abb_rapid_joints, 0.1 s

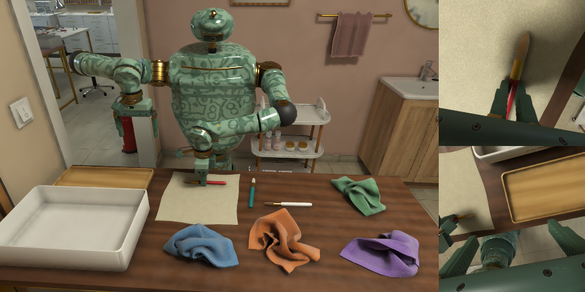R joints 126 50 -104 110 145 -111 95, 450 -229 219, -1 1 -100, 0 -100 -1, 110. L joints 92 10 -99 93 112 -96 22, 445 -9 13, 0 0 -100, -100 1 0, 13. Torso joints 297. Base. Camera 1302 100 686, -86 -5 -51, -6 100 0
T_ROB_R: MoveAbsJ [126.2,49.7,-103.6,110.2,145.5,-111.1,94.6], vmax, fine, tool0;
T_ROB_R: g_MoveTo 110.0;
T_ROB_L: MoveAbsJ [92.2,10.4,-99.2,92.9,112.0,-95.9,22.3], vmax, fine, tool0;
T_ROB_L: g_MoveTo 12.8;
Set_torso [297.2];
Set_base [0.0,0.0,0.0];

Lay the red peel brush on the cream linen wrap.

T_ROB_L: MoveAbsJ [92.3,10.3,-99.2,92.9,112.1,-96.0,22.4], vmax, fine, tool0;
T_ROB_L: g_MoveTo 23.8;
Set_base [0.0,-0.1,0.0];
